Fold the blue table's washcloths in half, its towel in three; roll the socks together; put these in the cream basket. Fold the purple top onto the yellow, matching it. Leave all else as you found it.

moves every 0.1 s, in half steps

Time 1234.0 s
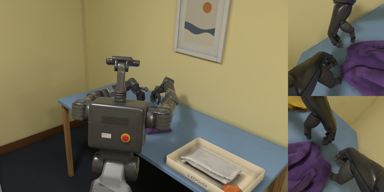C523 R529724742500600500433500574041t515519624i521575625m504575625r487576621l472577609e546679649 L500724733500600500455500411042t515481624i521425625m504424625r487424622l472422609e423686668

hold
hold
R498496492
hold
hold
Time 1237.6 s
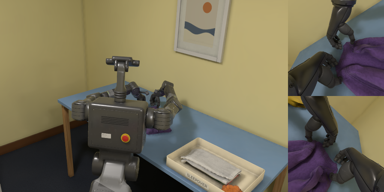C523 R528730739500600500434500575040t515519625i521574625m504574625r487575621l472577609e552688646 L501730730501600500456500410040t515481624i521426625m504425625r488425622l472423609e423690667

R502504494t500505500i500496500m500495500r500495500l500496500 L498502496t500495500i500505500m500505500r500506500l500504500
Rt500506500i500496500m500495500r500495500l500496500 L498502496t500496500i500505500m500505500r500506500l500504500
R502504496i500496500m500495500r500495500l500495500 L496504496t501496500i500505500m500505500r500506500l500505500
R500504496t500506500i500496500m500495500r500495500l500495500 Lt501496500i500505500m500505500r500506500l500505500
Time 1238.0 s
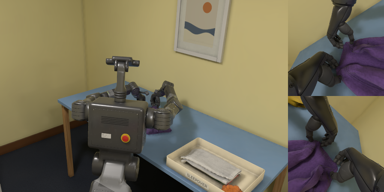C523 R529730738500600500434500575030t515523625i521568625m504567625r487568621l472571609e552688645 L501730730501600500456500410029t514477624i521432626m504432625r487434622l472429609e422690667

R502504494t500506499i500496500m500495500r500495500l500495500 Lt501495500i500506500m500505500r500506500l500505500
Rt500507499i500496500m500495500r500495500l500495500 L498504496i500506500m500505500r500506500l500506500
Ri500496501m500495500r500495500l500495500 L496504496t500495500i500506500m500505500r500506500l500506500
R500504496t500505500i500496500m500495500r500495500l500494500 L496504496t500495500i500506500m500505500r500506500l500506500
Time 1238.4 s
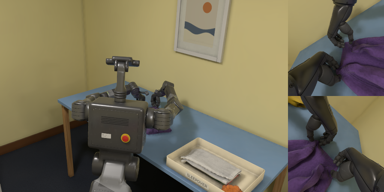C523 R529730738500600500434500575019t515528624i521564625m504561625r487562622l472565609e553689645 L501730729501600500456500410020t514473625i521439626m504438625r487441622l472436609e422690667

R502504496i500495500m500495500r500495500l500494500 Lt501494500i500506500m500505500r500506500l500506500
R502504494t500504500i500494500m500495500r500495500l500494500 L496504498t500494500i500507500m500505500r500506500l501506500
Rt500505500i500495500m500495500r500495500l500494500 L496504496t500493500i500507500m500505500r500506499l501506500
R502506496t500506500i500494500m500494500r500495500l500494500 Lt500493500i500508499m500505500r500506499l500506500
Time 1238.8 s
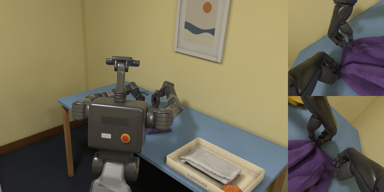C523 R529730737500600500434500575010t514531625i521558626m504556626r487556622l472557609e554689645 L501730729501600500456500410009t515469625i521445627m504444626r487448622l473443610e421691667

R502506496t501506500i500494500m500494500r500495500l501494500 Lt500493500i500509498m500506500r500505500l500506500
Rt501507500i500494500m500494500r500495500l501494500 Lt500492499m500506499l500506500
R500504498t500508499i500493499m500494499r500495500 Lt500497499m500506499
R500504498t500505499m500497499r500496500 Lt501485495i499508497m500504498
